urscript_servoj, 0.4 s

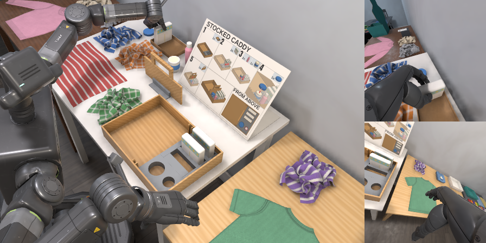R joints 48 119 -8 119 113 -71 23, 359 -401 1077, 0 0 -100, 100 0 0, 96, tips 15 -12 123, 21 106 124, 4 106 125, -13 107 122, -28 104 102. L joints 123 51 -121 60 66 -82 130, 635 588 944, 46 12 -88, 35 -94 5, 24, tips 15 -27 124, 23 -65 126, 6 -66 125, -10 -41 57, -21 -41 52. Torso joints 176. Base. Camera 281 -717 1805, 22 62 -76, 94 -33 1
servoj([0.8297, 2.0684, -0.1318, 2.0734, 1.9703, -1.2423, 0.4002]) # right
rq_move(0) # right
set_thumb([0.015, -0.012, 0.123]) # right
set_index([0.021, 0.106, 0.124]) # right
set_middle([0.004, 0.106, 0.125]) # right
set_ring([-0.013, 0.107, 0.122]) # right
set_little([-0.028, 0.104, 0.102]) # right
servoj([2.1519, 0.8849, -2.1085, 1.0389, 1.1514, -1.4272, 2.2617]) # left
rq_move(192) # left
set_thumb([0.015, -0.027, 0.124]) # left
set_index([0.023, -0.065, 0.126]) # left
set_middle([0.006, -0.066, 0.125]) # left
set_ring([-0.010, -0.041, 0.057]) # left
set_little([-0.021, -0.041, 0.052]) # left
set_torso([0.176])
set_base([0.000, 0.000, 0.0000])

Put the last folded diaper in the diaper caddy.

servoj([2.2013, 0.8742, -2.0819, 1.0169, 1.1524, -1.4814, 2.2064]) # left
rq_move(232) # left
set_thumb([0.016, -0.038, 0.121]) # left
set_index([0.023, -0.060, 0.124]) # left
set_middle([0.006, -0.060, 0.123]) # left
set_ring([-0.011, -0.042, 0.056]) # left
set_little([-0.021, -0.042, 0.051]) # left
set_base([0.000, 0.000, 0.0003])
